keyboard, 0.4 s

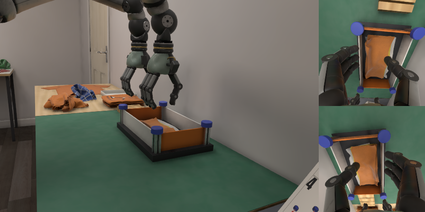R 13 164 756, 1 100 1, -90 1 -44, 57, tips 0 -38 145, 23 37 147, 0 37 147, -23 37 147. L -71 164 934, 2 100 0, 90 -1 44, 58, tips 0 38 145, 23 -37 147, 0 -38 147, -23 -38 147. Base. Camera 330, 1 23 97, 100 -4 0

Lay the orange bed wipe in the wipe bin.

R> a29 r16 s38 i1 l2 z37 thumb 0 -15 0 index 0 14 0 middle 0 14 0 ring 0 14 0 L> a38 r16 s16 i2 l2 z37 thumb 0 14 0 index 0 -14 0 middle 0 -14 0 ring 0 -14 0
